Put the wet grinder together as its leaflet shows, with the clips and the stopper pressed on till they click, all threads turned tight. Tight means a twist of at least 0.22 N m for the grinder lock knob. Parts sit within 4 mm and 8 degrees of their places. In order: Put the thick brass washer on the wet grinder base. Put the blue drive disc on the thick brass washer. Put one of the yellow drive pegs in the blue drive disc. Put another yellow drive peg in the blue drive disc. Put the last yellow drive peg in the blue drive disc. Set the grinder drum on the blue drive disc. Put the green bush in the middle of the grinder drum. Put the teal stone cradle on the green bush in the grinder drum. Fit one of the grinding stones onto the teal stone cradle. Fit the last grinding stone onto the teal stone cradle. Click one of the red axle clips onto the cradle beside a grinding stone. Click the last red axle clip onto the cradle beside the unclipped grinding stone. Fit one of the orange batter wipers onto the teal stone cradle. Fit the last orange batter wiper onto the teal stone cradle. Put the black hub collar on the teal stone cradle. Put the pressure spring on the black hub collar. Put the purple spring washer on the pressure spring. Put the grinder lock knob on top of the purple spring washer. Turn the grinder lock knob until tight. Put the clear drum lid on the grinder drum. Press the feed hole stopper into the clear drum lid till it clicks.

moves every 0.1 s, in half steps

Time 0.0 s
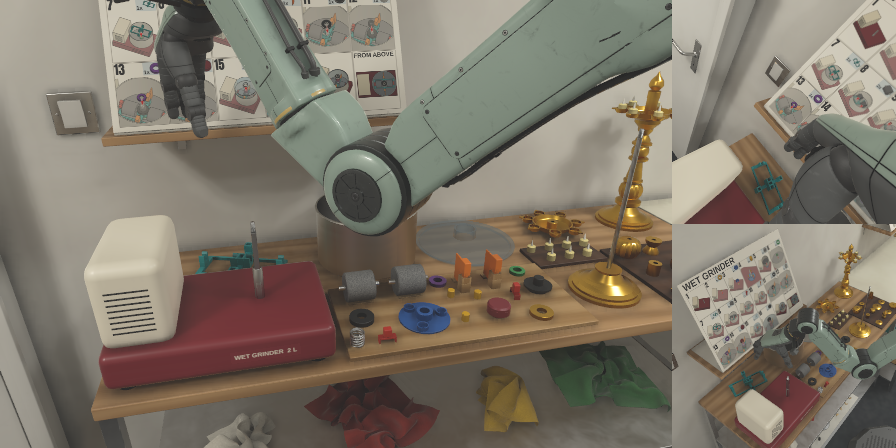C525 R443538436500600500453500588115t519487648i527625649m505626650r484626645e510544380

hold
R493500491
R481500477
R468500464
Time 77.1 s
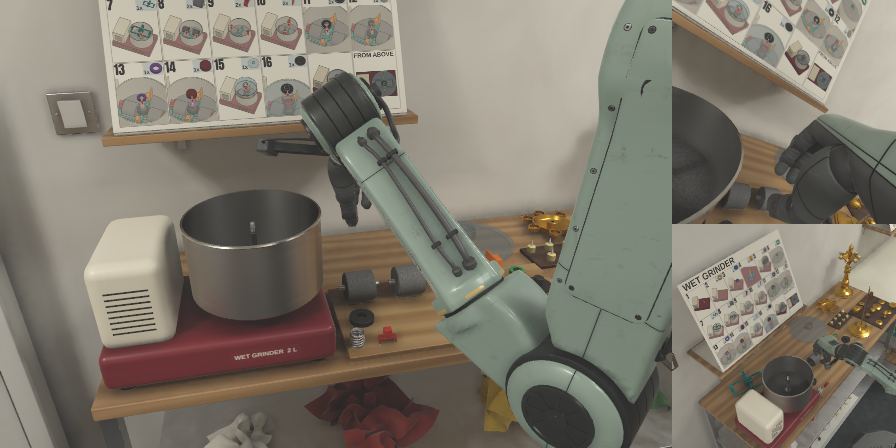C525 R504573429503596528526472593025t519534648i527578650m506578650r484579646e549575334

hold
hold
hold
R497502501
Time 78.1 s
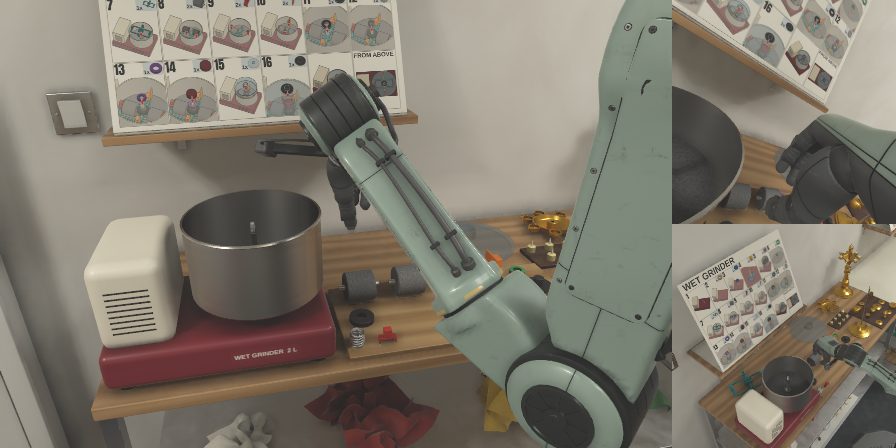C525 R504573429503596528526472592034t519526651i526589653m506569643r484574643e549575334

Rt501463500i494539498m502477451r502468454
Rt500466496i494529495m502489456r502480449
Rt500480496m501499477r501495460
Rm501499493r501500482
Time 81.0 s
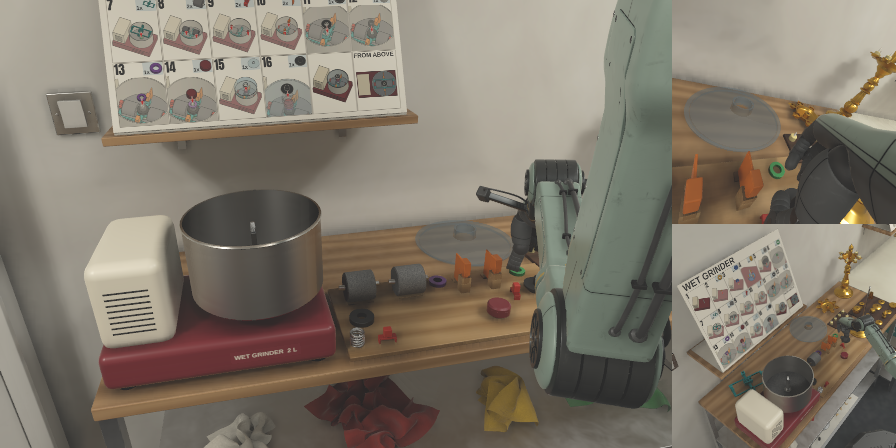C525 R586620466490599513550494587017t522530628i523581629m508552589r486548579e558574348

R545550557499506506500m500500501r500500501
R533538546500504504500
R519522527501502503500
R506506510
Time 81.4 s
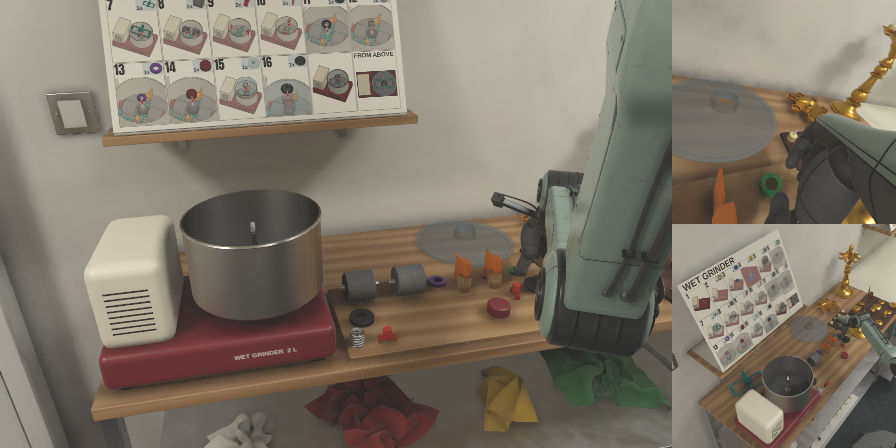C525 R594629476485598512553497585022t522528628i522585631m508552590r486548580e563570360

hold
hold
R496502502
R490514508
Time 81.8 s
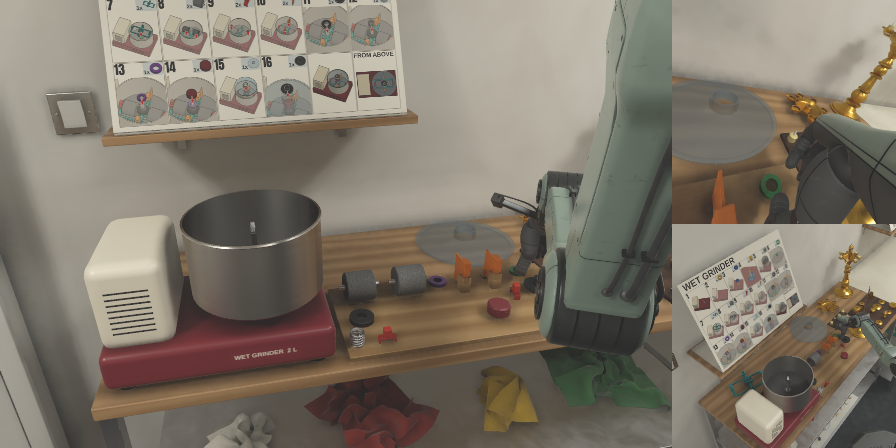C525 R594629477485598513553497585022t522528628i522585631m508552590r486548580e563570360

R484526511
R487528506
R492524502
R497514501
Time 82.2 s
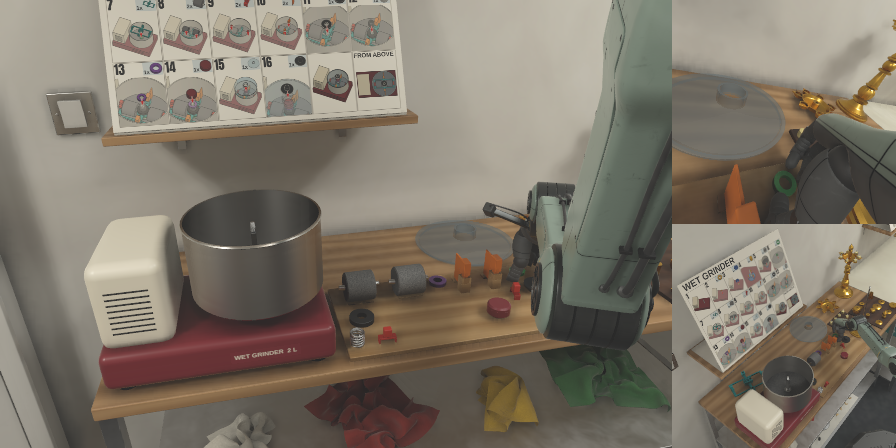C525 R591634478485598513553497585022t522528628i522585631m508552590r486548580e562570361

hold
R501502498
Rt500501501i500498500
Rt500505501i501495500
Rt500505500i501495500
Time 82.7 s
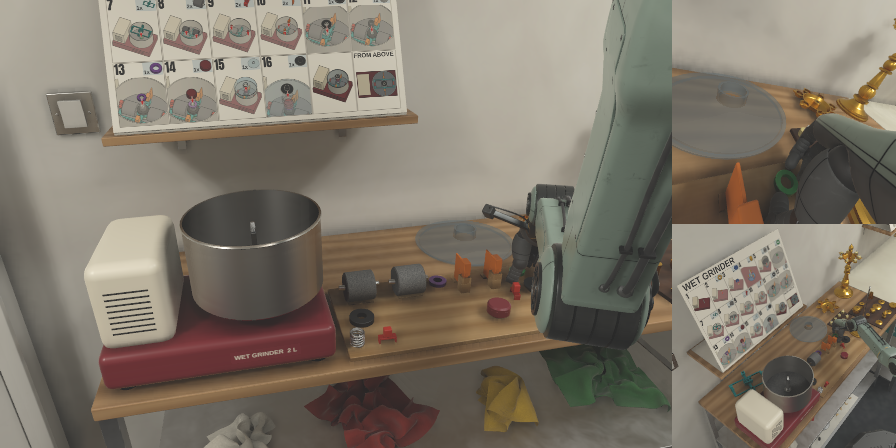C525 R591635478485598513553497585020t523529629i523583631m508552590r486548580e562570361

Ri501495500
Ri500495500
Rt500497500i500499500
Rt500500499i500498499m500500499r500500499
Rt500503499i501497498m500500496r500500496
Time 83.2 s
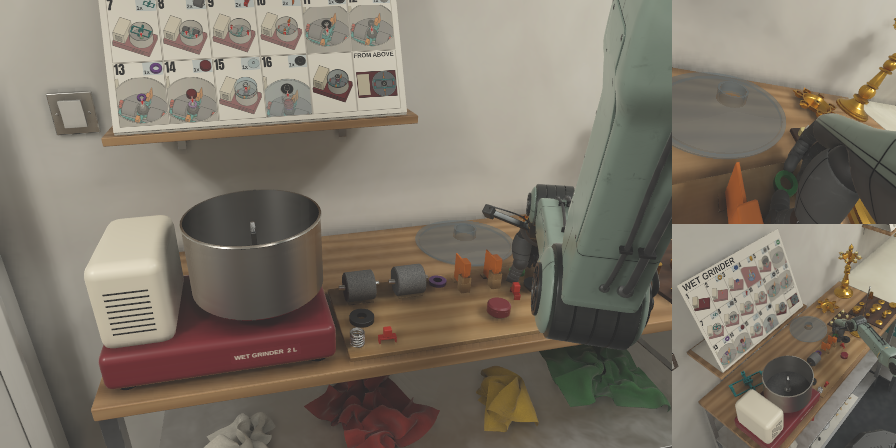C525 R591635478485598513553497585015t523531628i523578631m508552589r486548580e562570361

Rt500505499i501496498
R500498500m500500496r500500496
R500492500t500505499i501494498m500500496r500500497
R496470500i501493498m500500496r500500497
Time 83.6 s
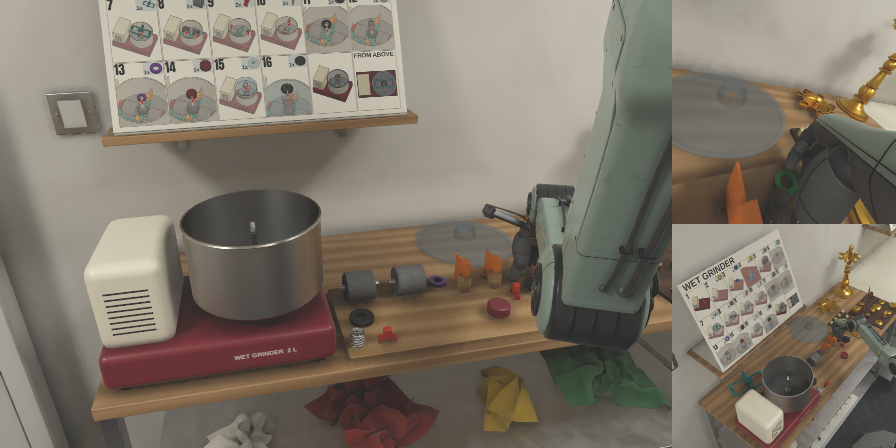C525 R591634478485598513553497585013t523533629i524578630m508552584r486548575e562570361

R490446497m500500496r500501497
R478424489500496500500t500505498m500500496r500501497
R464410483499492502500
R457404482499492502500m500500497r500501497
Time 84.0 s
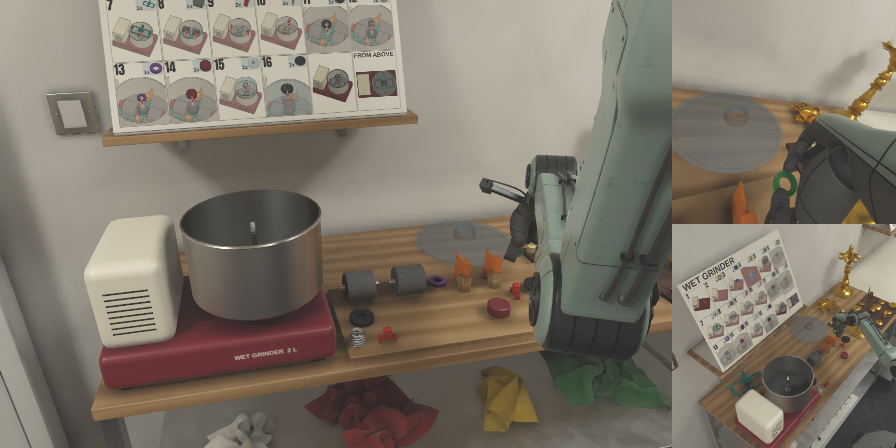C525 R586618476485598513550496586013t523533629i524578631m508552579r486549571e561571358

R456404481500492500500
R454406479500492500500m500501498r500501498
R450408479499490502500
R442414477498488503500m500501499r500501499
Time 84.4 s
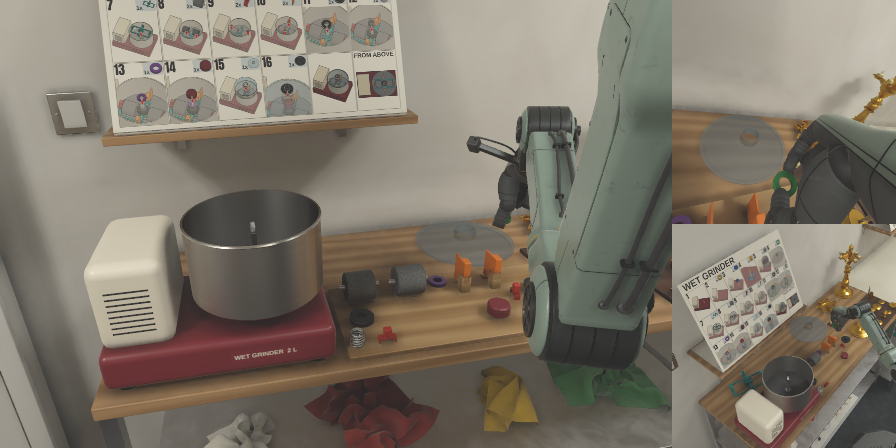C525 R576598471485598512545496589013t523533629i524578631m508553577r486551568e558572356

R433420476499488502500
R424432475499486502500
R416442473498484503500
R408452471498484503500
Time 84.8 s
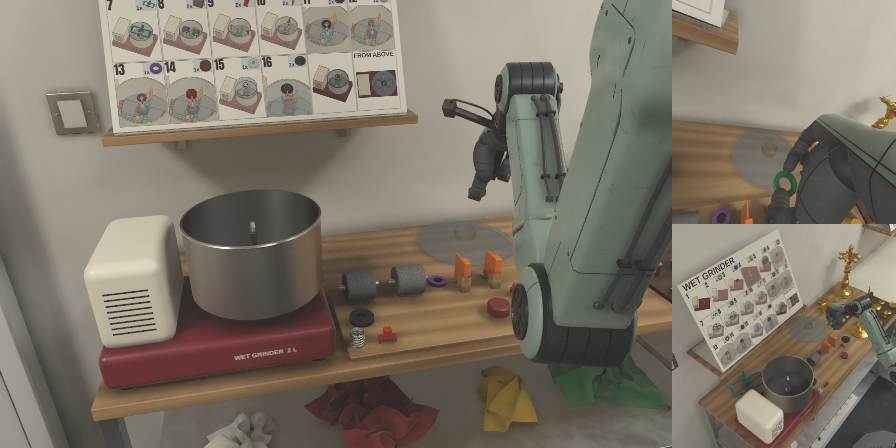C525 R560582465482598511536496593014t523533629i524578631m508554576r486551568e556572356

R404462470499484502500
R401472471501482503500
R398478472500482504500
R395484472500482504500
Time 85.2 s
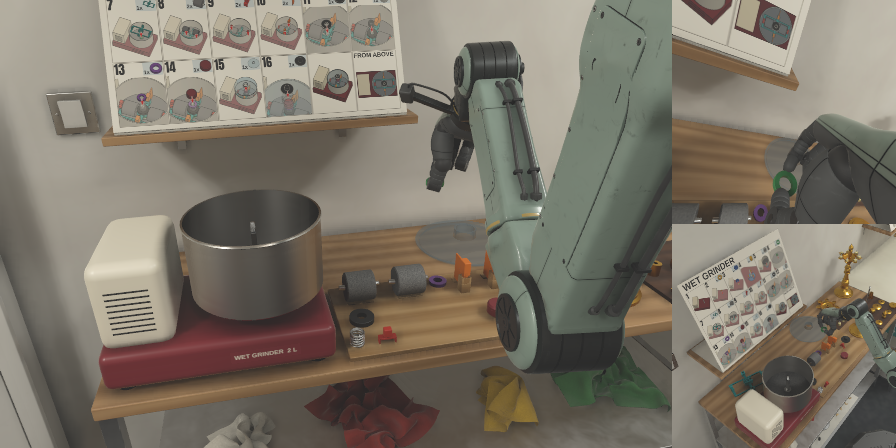C525 R538575458480598509524496597014t523533629i524578631m508554576r486551568e551572354

R395490472500482504500
R395496472500482504500
R395496472500482504500
R396498471500482504500
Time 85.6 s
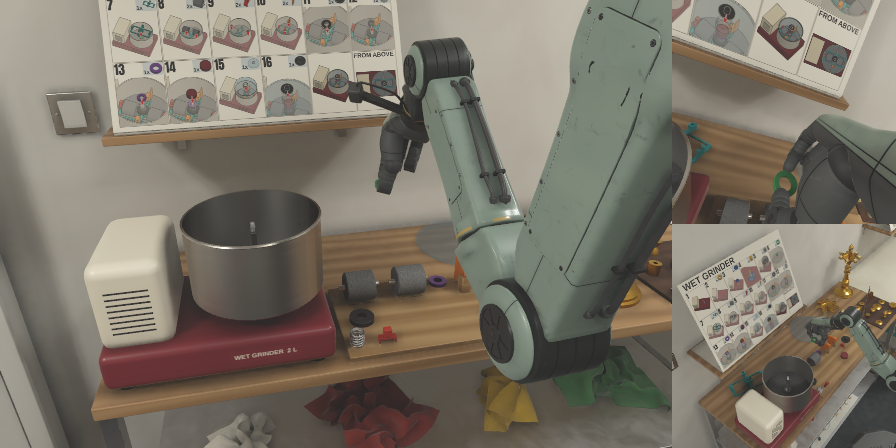C525 R515573452477597506511496599014t523533629i524578631m508554576r486551568e547573352

R398502472500482504500
R398504472498482503500
R398506472498482503500
R398508472500482504500
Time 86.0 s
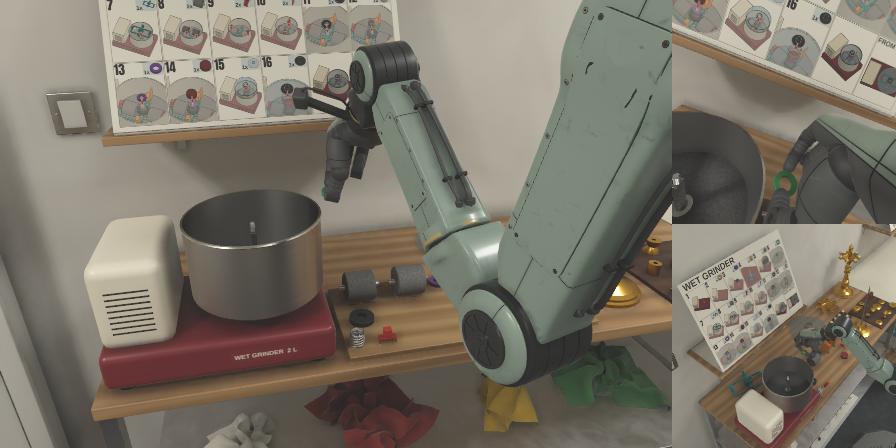C525 R492574445475597502498497600014t523533629i524578631m508554576r486551568e542572352

R396512471500484504500
R399514470500484504500
R405518471500484504500
R425518478501486503500
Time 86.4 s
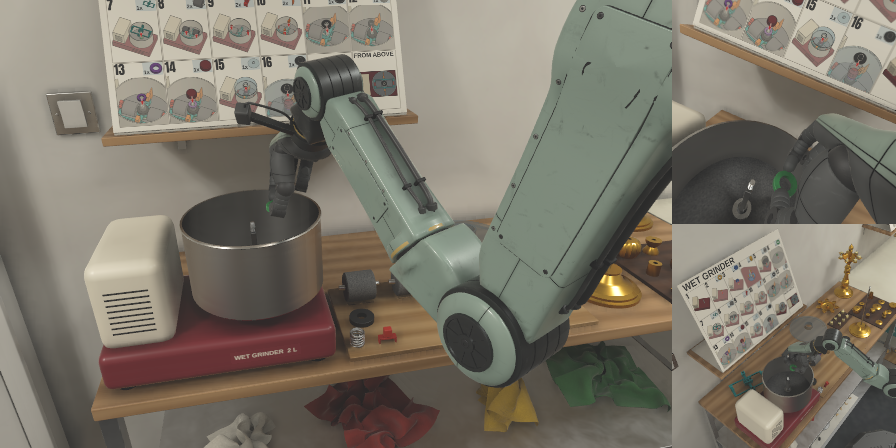C525 R469578438473596499486497599014t523533629i524578631m508554576r486551568e537571352

R448514485501490503500
R475506492
R493502496i500495498
R500500500t500504498i500496499
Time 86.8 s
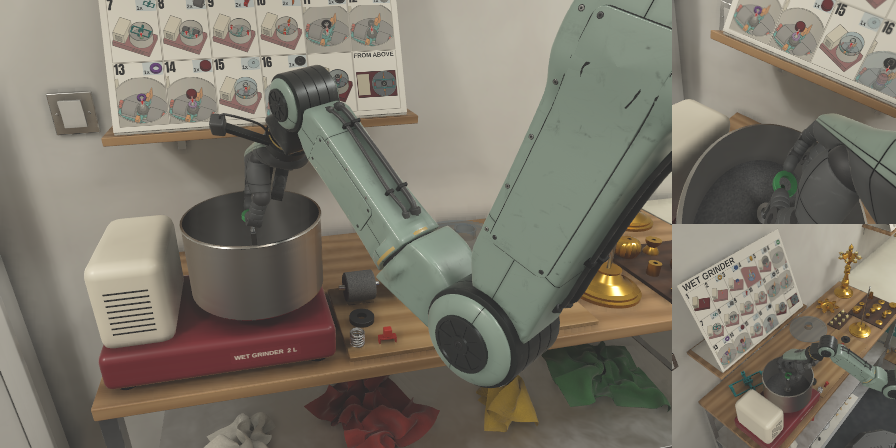C525 R462579436472596498482497598014t523533629i524578631m508554576r486551568e535571352

Rt500502498i500497499m500500501
R500502500m500500502r500499502
R499516502m500499503r500499503
R499530502m500499503
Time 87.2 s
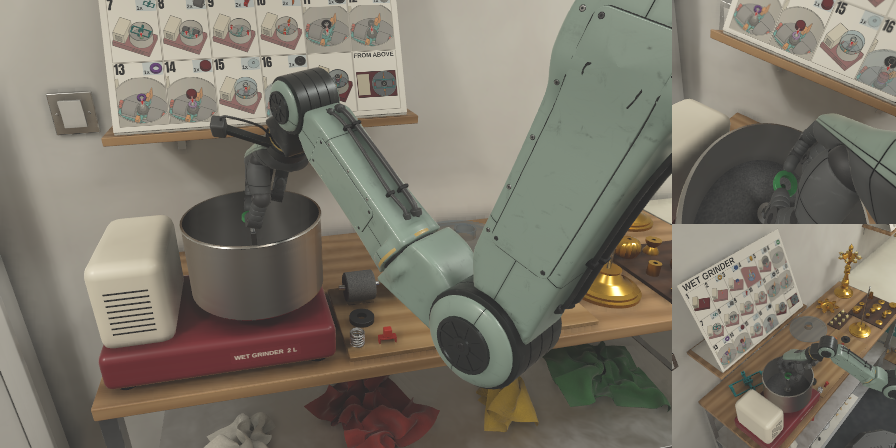C525 R462581436472596498481497598013t523533629i523578631m508553578r486550570e536571351

R500538500
R500542500
R500550500
R500556500
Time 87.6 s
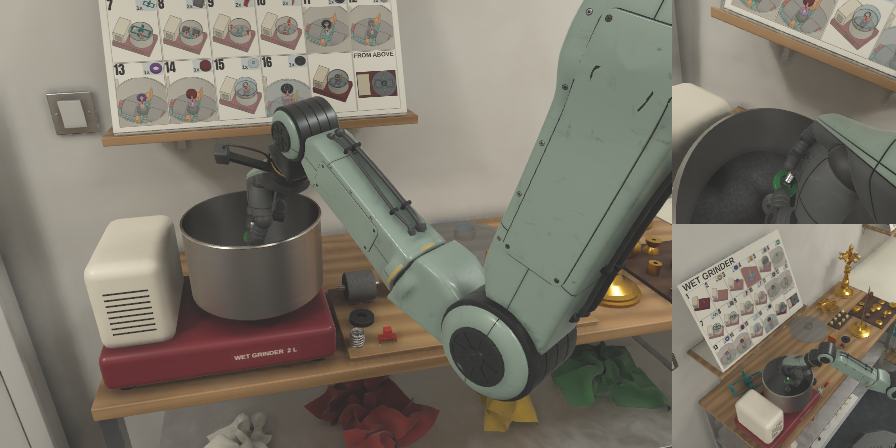C525 R462591436472596498481497598013t523533629i523578631m508553580r486550571e538573348

R500558500500500500500r500500501
R501556498m500500501
R501544498
R500530500
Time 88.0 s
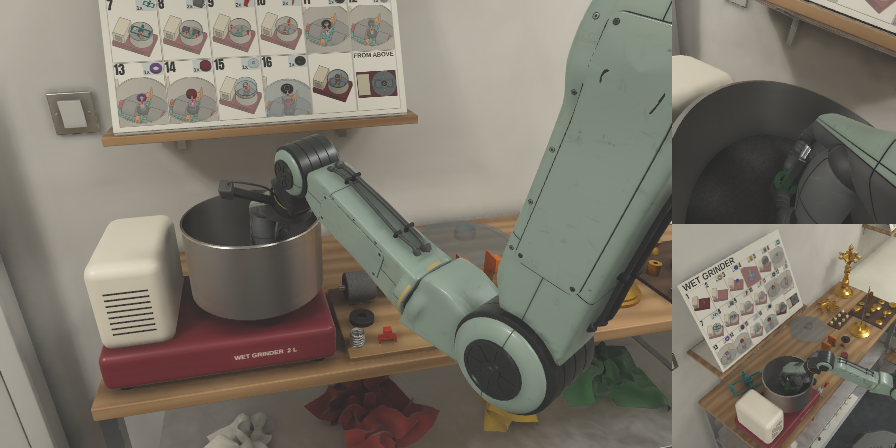C525 R462602436472596498481497598013t523533629i523578631m508553581r486550572e541573345

R500516500
hold
hold
hold
Rt500501499i500498499
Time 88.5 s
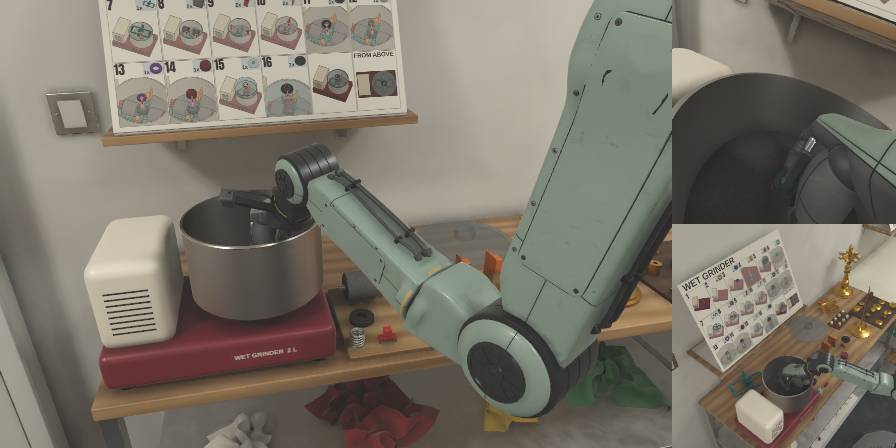C525 R462604436472596498481497598013t523533629i523578631m508553581r486550572e541573345

Rt501500500i500499500
Rt500499500i500501500
hold
Rt500498500i500502500
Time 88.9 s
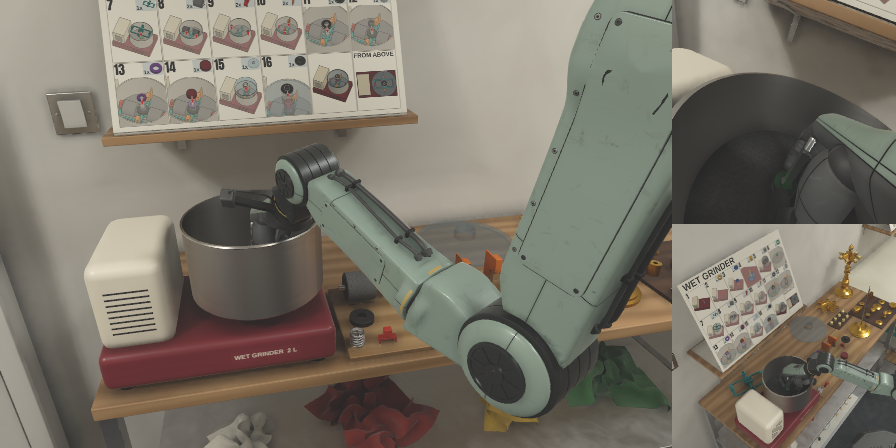C525 R462604436472596498481497598014t523532629i523579631m508553581r486550572e541573345

Rt500498500
Rt500495500i499506500m500500501r500500501
Ri499505499m500500505r500499504
Rt499498500m500500506r500499506
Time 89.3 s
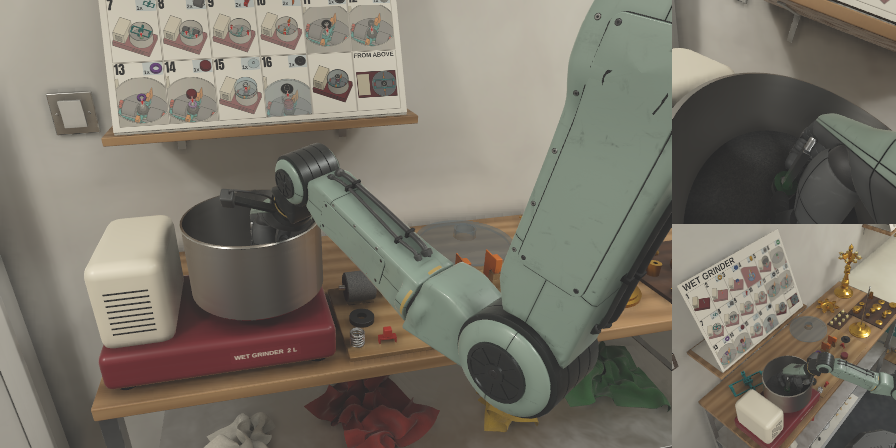C525 R462604436472596498481497598021t523528628i522584631m508553583r486550573e541573345

Rm500500506r500499506
R500486500m500500504r500499504
R503462499
R512436500
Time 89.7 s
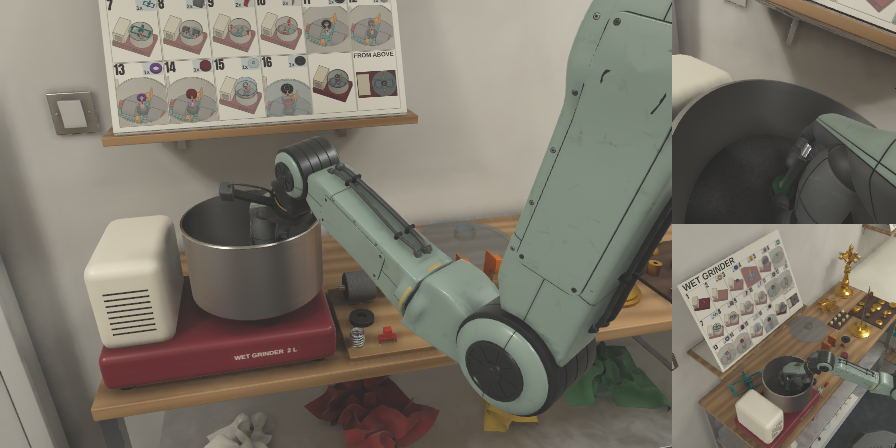C525 R462601436472596498481497598022t522528629i522585630m508552589r486548579e541573345

R525416501497500501500
R537406501495502501500
R546406502493502503500
R562424502495502504500
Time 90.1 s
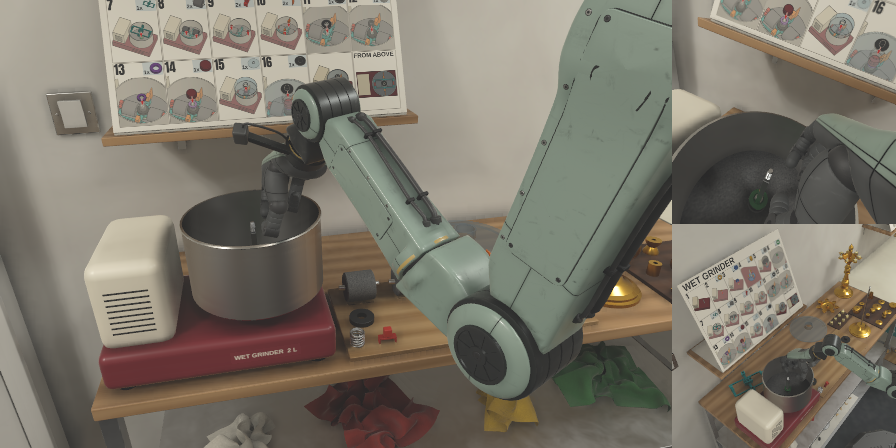C525 R470581436470595496483499598022t522528629i522585630m508553589r486548579e539572350

R581448502496504507500
R597476502497506510500
R605502504498506511500
R595530508500504512500
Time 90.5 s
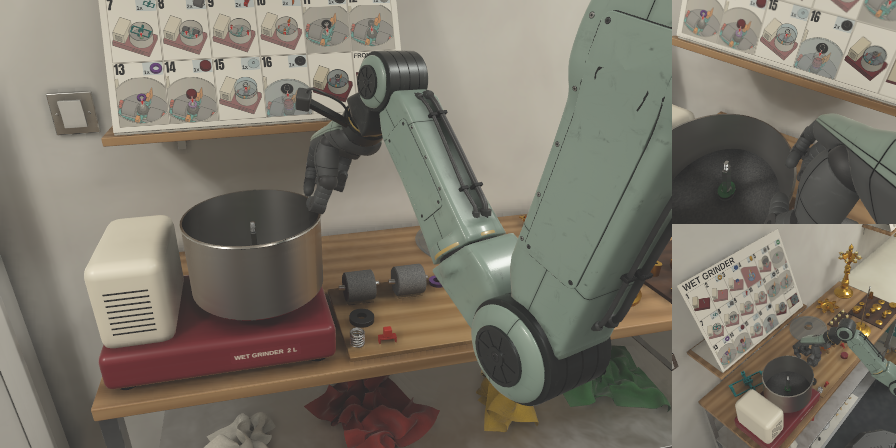C525 R490574437463593496486499599022t522528629i522585630m508553589r486548579e546574346

R580554515500504512500
R549574523500506507500
R513586529501504505500
R491582527501502503500
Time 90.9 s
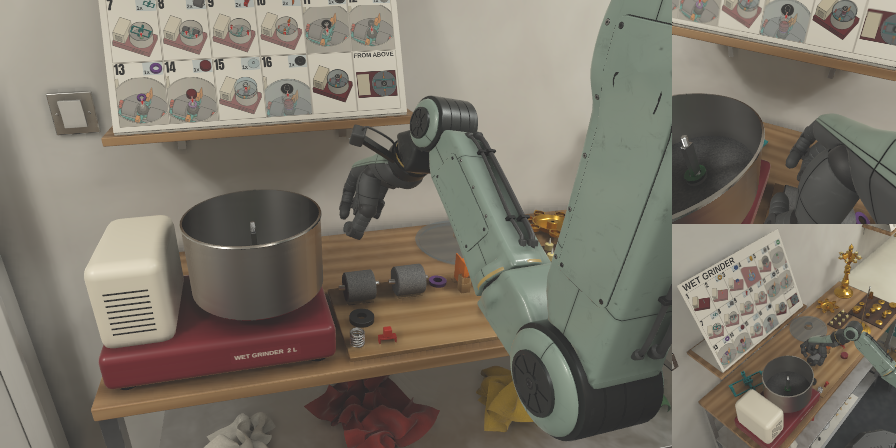C525 R500589442457590497489498599022t522528629i522585630m508553589r486548579e551575338

R483562520
R484536511
R491514504
hold
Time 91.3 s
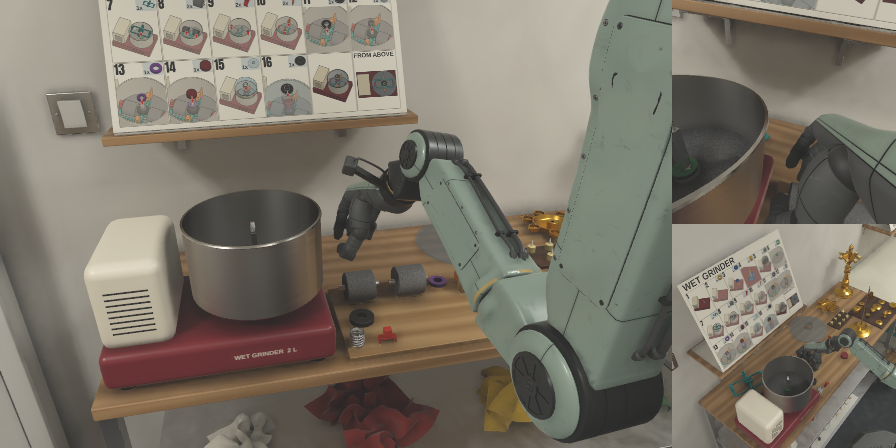C525 R498599445456590497490498599022t522528629i522585630m508553589r486548579e551575338

hold
hold
Rt500499501i499501502
Rt501493510i498509512
R500500500t501479519i497524519
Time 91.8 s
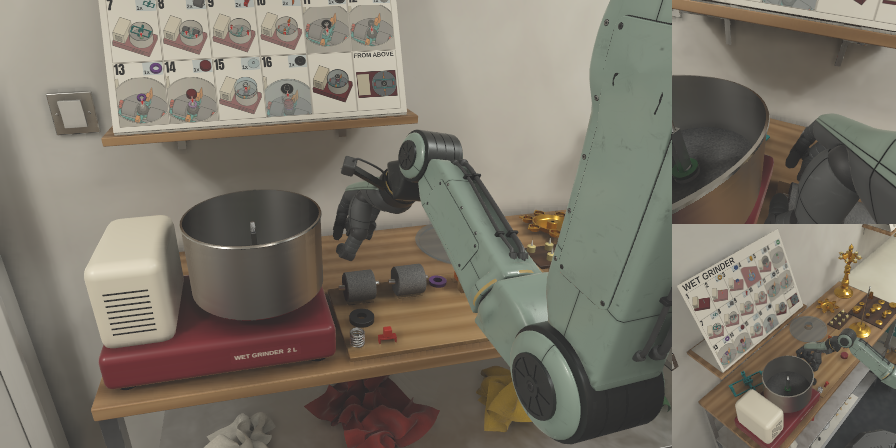C525 R498598445456590497490498599026t522526632i521589635m508553589r486548579e551575337

Rt501469517i498531514
Rt500469508i500523505
Rt497482501i501512500
Ri501507499
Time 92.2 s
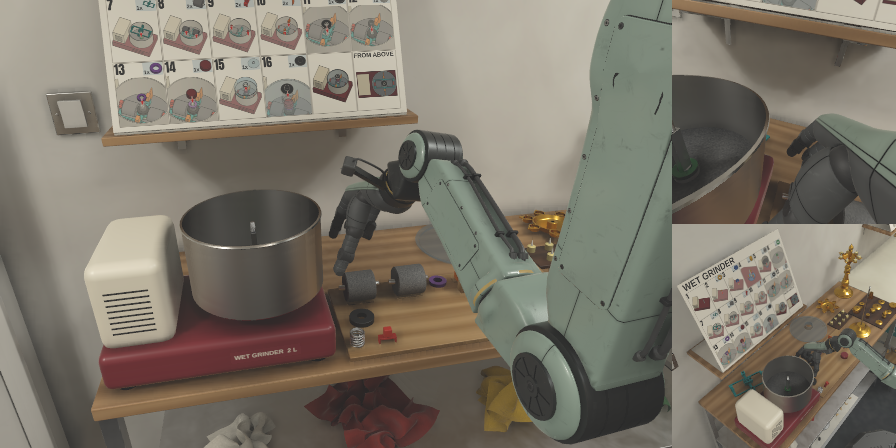C525 R498599445457590497490498599077t522490648i520621649m508553589r486548579e551575337

Rt497496499i500504499
hold
R500506512500502504500t499507501i499497501
R503516534498506511500t500512501i500493501
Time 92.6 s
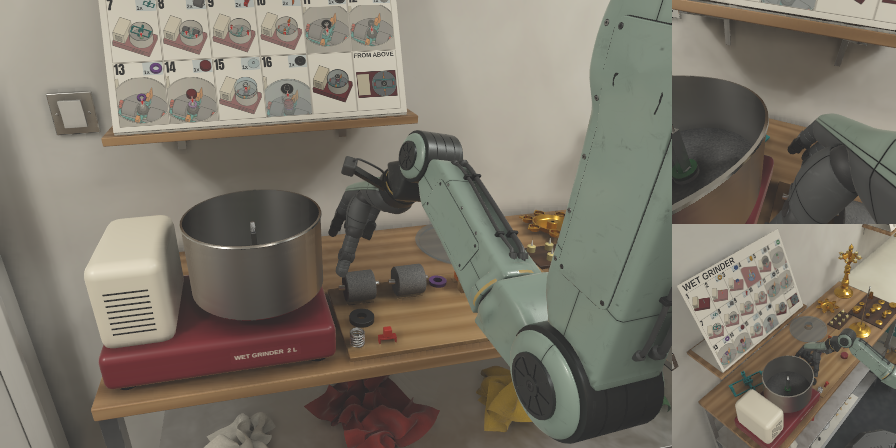C525 R498599446455589497490498600080t519489648i519624649m508553589r486548579e551575338

R505524554497508517500t500511501i500491502
R506530569498510522500t500509500i500491501
R505534573498512522500t500509500i500490500
R505534573498514522500t500511500i500490500
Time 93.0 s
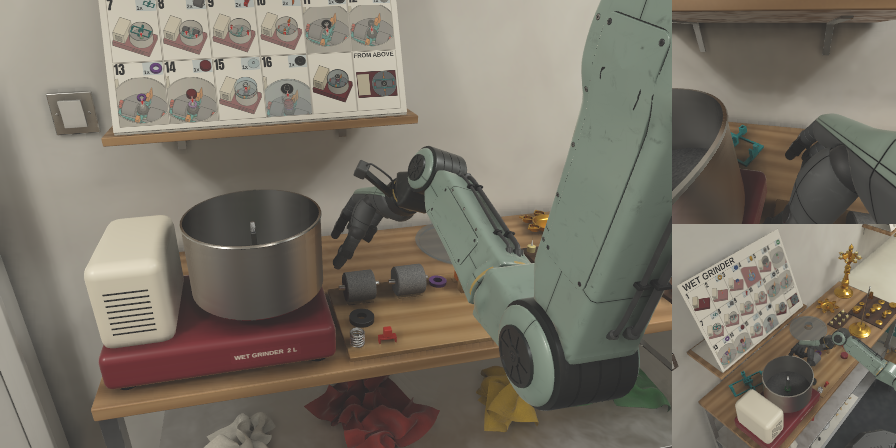C525 R498605460442582499497500600059t520503649i519611651m508553589r486548579e550574347

R505534573500514523500t500511500i500491500
R505534573502514524500t500511500i500491500
R505534573502514524500t500509500i500490500
R505534573502514524500t500509500i500490500
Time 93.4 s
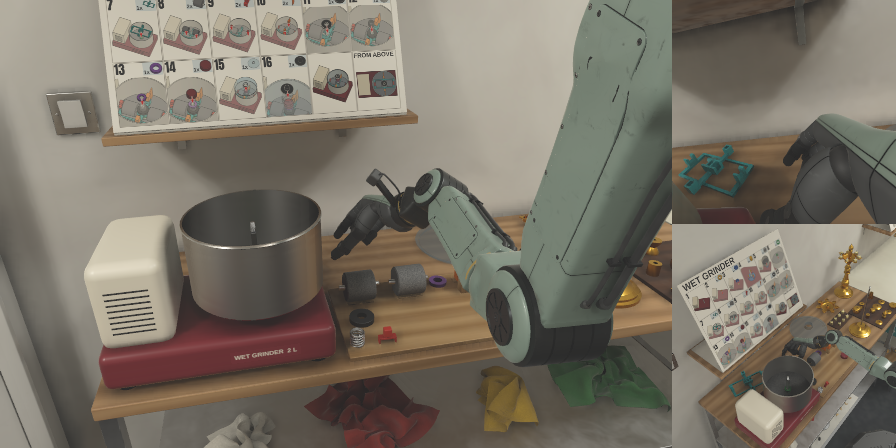C525 R498612477428569504507501600040t520517649i520599650m508553589r486548579e550571358

R499532567501512522500t500509500i500490500
R490528555501512517500t500508500i500494500
R469520540502510513500t500502500i500494500
R442514523t500498500i500497500
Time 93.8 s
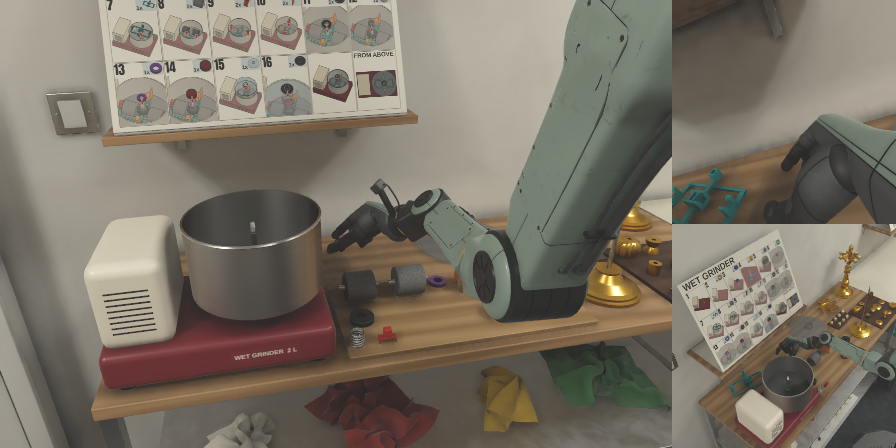C525 R495618489419558510514502599026t519526649i520590650m508553589r486548579e549567370

R423510512501504503500t500503499i500493499m500500499r500500499
R418506505t500501500i500498500m500500501r500500501
R427504501t500502500i500497500m500500501r500500501
R442502500i500501500
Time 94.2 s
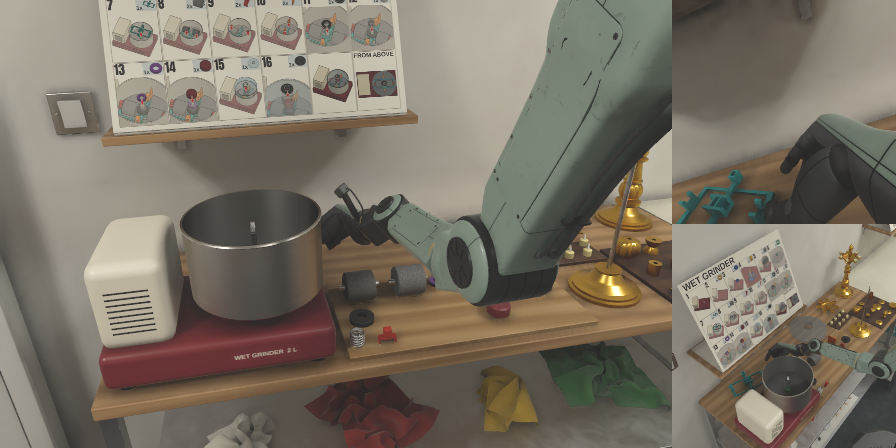C525 R478619491419557512516502599024t519526649i520586650m508552589r487548580e542565374

R461500500
R484500500
hold
hold
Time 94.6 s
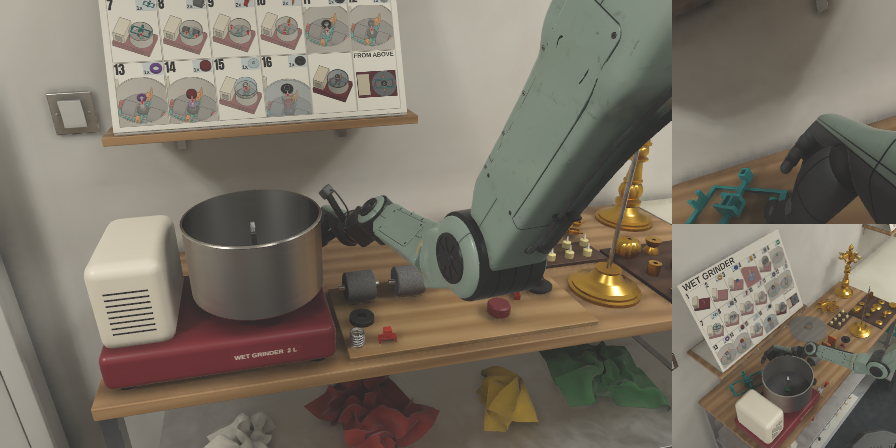C525 R473620491419557512516502599024t520526649i520586650m508552590r486548580e540564375

hold
hold
R484508495502494501500
R468516490501490503500
R468524490501490503500
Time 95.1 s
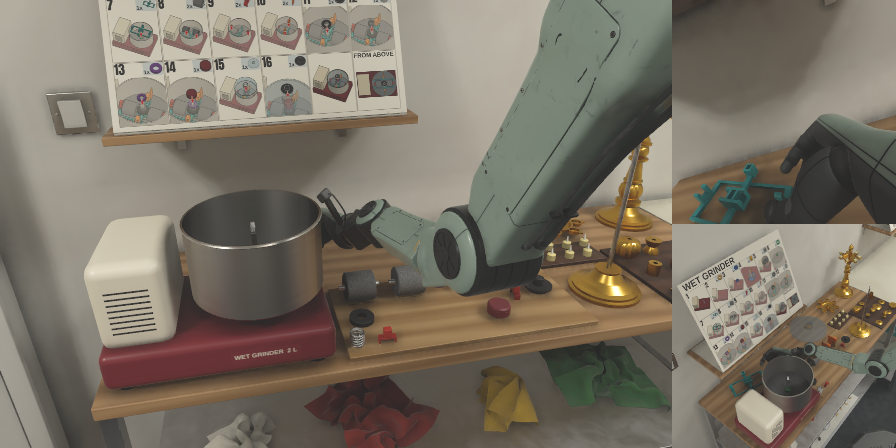C525 R470621490418556509512502599024t520526649i520586650m508552590r486548580e539563377

R478526494
R490528497500496500500
R497524501
R500514500
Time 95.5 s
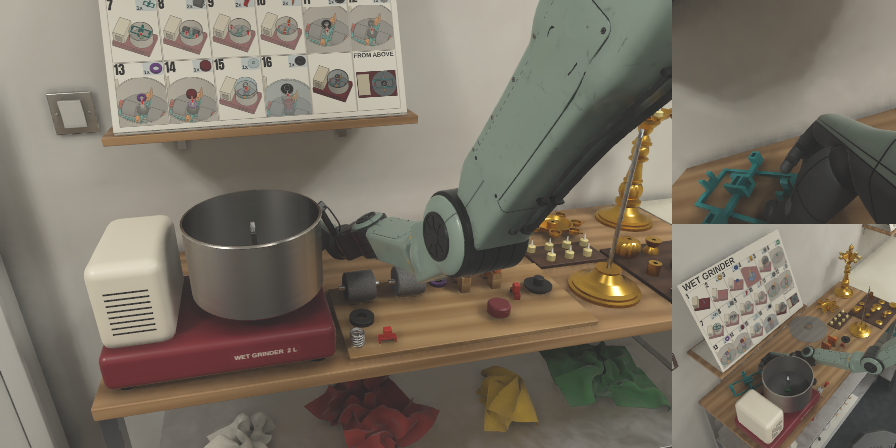C525 R467627489417556506508501600024t520526649i520586650m508552590r486548580e537560382

R500504500
hold
Rt500504500i500497500
Rt500505500i500495500
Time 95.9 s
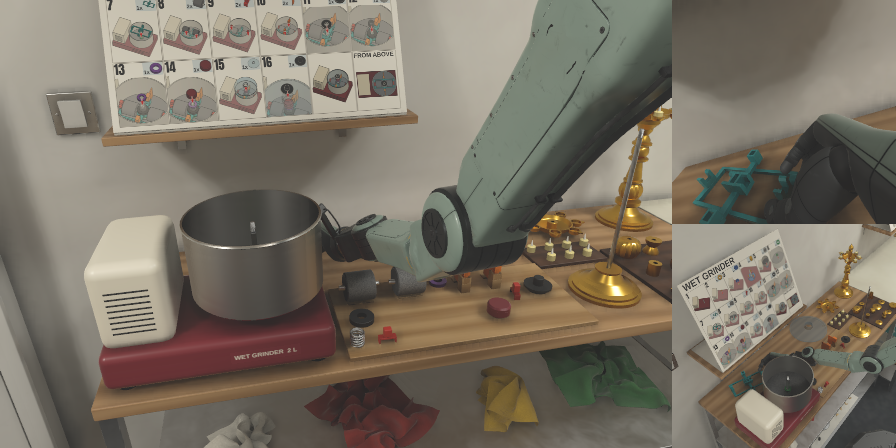C525 R467628489417556506508501600021t520528649i520585650m508552590r486548580e537560382

Rt500505500i500495500
Rt500505500i500495500
Rt500504500i501495500
Rt500504500i501495500
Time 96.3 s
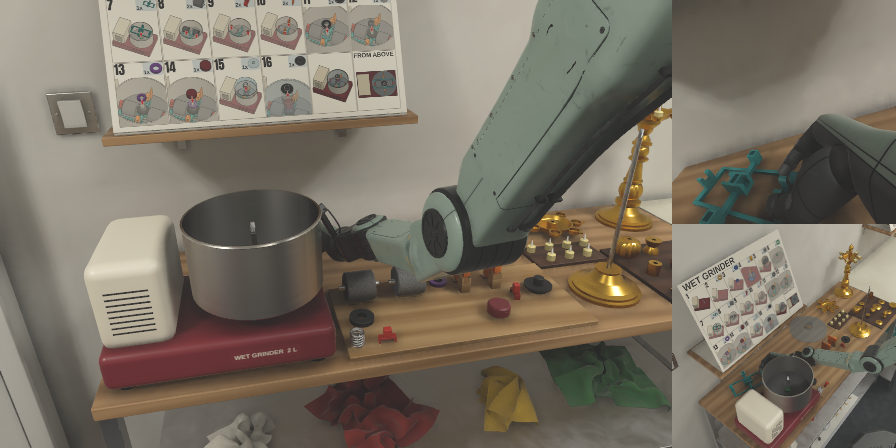C525 R467628489417556506508501600012t520534649i521578650m508552590r486548580e537560382

Rt500504500i501495500
Rt500504500i500495500
Rt500503499i500497499
Rt500509497i501491497m500500497r500500497
Rt501516495i502485495m500499496r500500496
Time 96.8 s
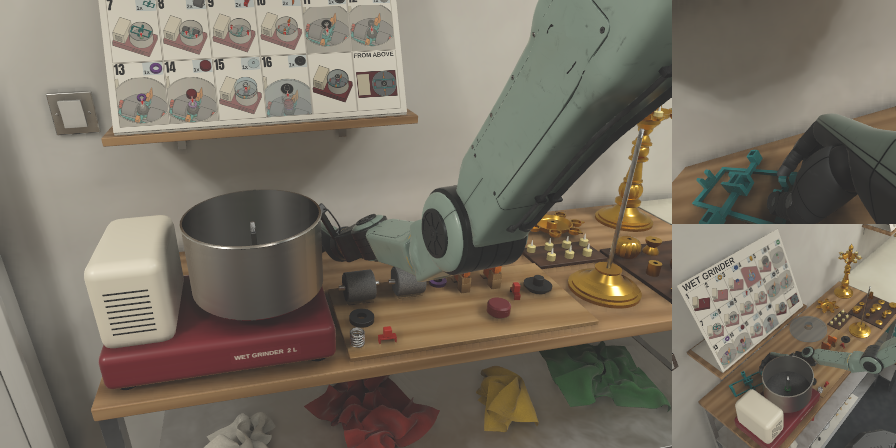C525 R467628489417556506508501600008t520536648i521575650m508553588r486548578e537560382

Rt501517495i502483495
Rt502517495i503483495m500500496r500500496
Rm500500496
Rm500500496r500500497
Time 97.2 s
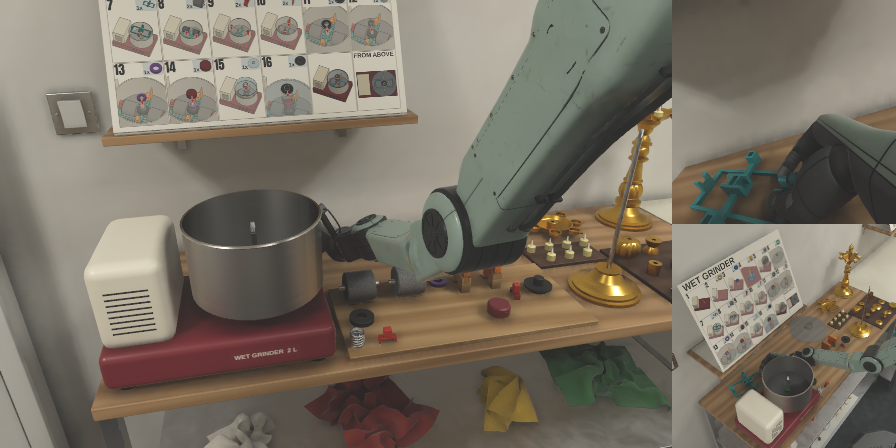C525 R467628489417556506509501600007t520537648i521575650m508552583r487548574e537560382

Rm500500496r500501497
hold
R515498502499498497500m500500496r500501497
R540498507500492493500
